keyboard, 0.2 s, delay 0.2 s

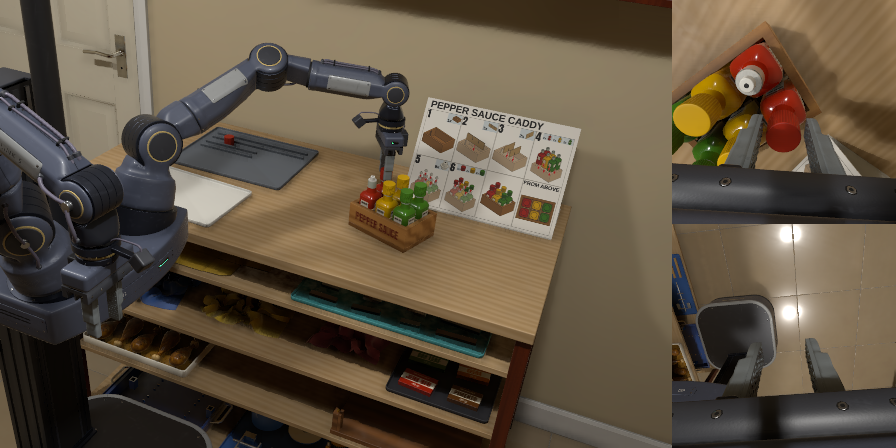R -309 720 893, 0 100 0, -39 0 -92, 40. L 188 820 1689, 0 100 1, -16 -1 99, 39. Base. Camera 962, 4 50 86, 100 -7 0

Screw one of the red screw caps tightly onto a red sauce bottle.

L> q20
